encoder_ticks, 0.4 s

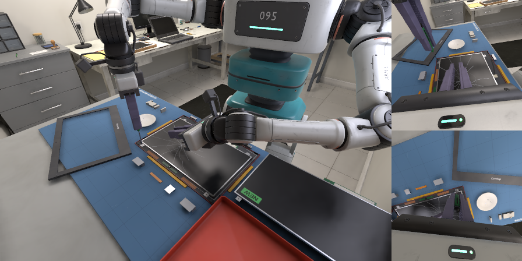R joints 104 42 -107 91 -80 83 -100, 506 -232 101, 1 0 -100, -56 -83 -1, 13. L joints 56 19 -69 84 -76 52 -57, 441 -140 61, -14 -86 -50, -99 16 0, 14. Torso joints 355. Base. Camera 801 195 443, -65 -46 -61, -56 83 -2
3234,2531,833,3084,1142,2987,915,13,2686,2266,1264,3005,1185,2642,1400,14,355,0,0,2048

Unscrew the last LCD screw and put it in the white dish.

3218,2532,852,3082,1129,2996,326,0,2687,2266,1264,3005,1185,2642,1400,14,354,0,0,2048
